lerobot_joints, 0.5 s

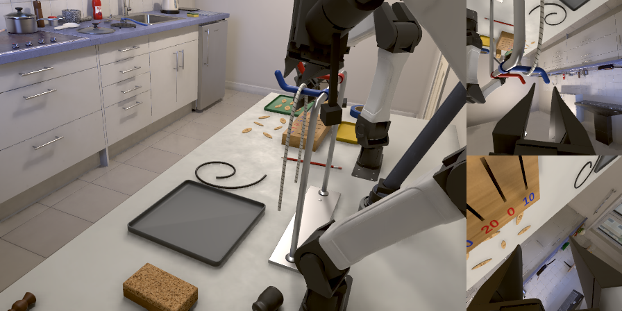R joints -44 -5 122 56 34 -36, 314 -370 118, 63 55 -55, -16 78 60, 75. L joints 12 -39 84 85 56 -38, 181 199 355, 51 -69 -52, 86 48 20, 28. Camera 25 803 506, 35 -83 -44, -91 -41 5
{"right_j1.pos": -44.5, "right_j2.pos": -4.8, "right_j3.pos": 121.6, "right_j4.pos": 56.5, "right_j5.pos": 33.5, "right_j6.pos": -36.3, "right_grip.pos": 100, "left_j1.pos": 12.3, "left_j2.pos": -39.0, "left_j3.pos": 83.6, "left_j4.pos": 84.6, "left_j5.pos": 55.8, "left_j6.pos": -38.5, "left_grip.pos": 37}

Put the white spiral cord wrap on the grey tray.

{"right_j1.pos": -44.5, "right_j2.pos": -4.8, "right_j3.pos": 121.6, "right_j4.pos": 56.5, "right_j5.pos": 33.5, "right_j6.pos": -36.3, "right_grip.pos": 100, "left_j1.pos": 30.6, "left_j2.pos": -40.8, "left_j3.pos": 85.4, "left_j4.pos": 79.9, "left_j5.pos": 68.2, "left_j6.pos": -38.0, "left_grip.pos": 37}
